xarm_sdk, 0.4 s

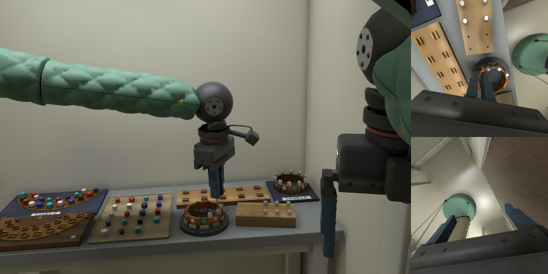R 354 -412 1018, 0 0 -100, 0 -100 0, 110. L 725 -133 887, 0 0 -100, -97 24 0, 8. Base. Camera -13 -324 1256, 92 26 -30, 26 -96 -6
right.set_servo_cartesian([353.9, -412.5, 1017.7, -179.9, 0.1, 0.0])
right.set_gripper_position(850)
left.set_servo_cartesian([724.7, -133.0, 887.0, -179.8, 0.0, -104.1])
left.set_gripper_position(65)
base.move(0.0, 0.0, 0.0)

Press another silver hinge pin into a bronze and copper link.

right.set_servo_cartesian([353.6, -412.3, 1017.9, -179.9, 0.1, 0.0])
left.set_servo_cartesian([724.4, -132.1, 868.2, -179.7, 0.0, -104.0])
left.set_gripper_position(4)
base.move(0.1, 0.0, 0.0)
